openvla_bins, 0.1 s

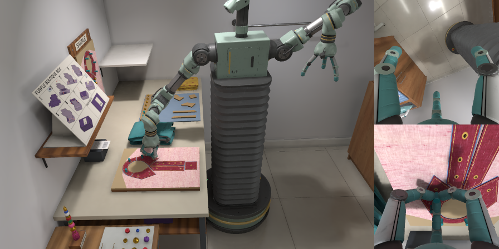R -194 174 1629, -4 83 55, -52 46 -72, 8, tips 0 -13 132, 11 6 132, -9 5 131. L 627 -243 1392, 5 83 55, -100 5 2, 142, tips 0 82 147, 71 -41 147, -71 -41 147. Base. Camera 1073, -5 -84 -55

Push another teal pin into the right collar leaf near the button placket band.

128 128 128 128 128 128 0 128 128 128 128 128 128 128 128 128 128 128 128 128 128 128 255 128 128 128 128 128 128 128 128 128 128 128 128
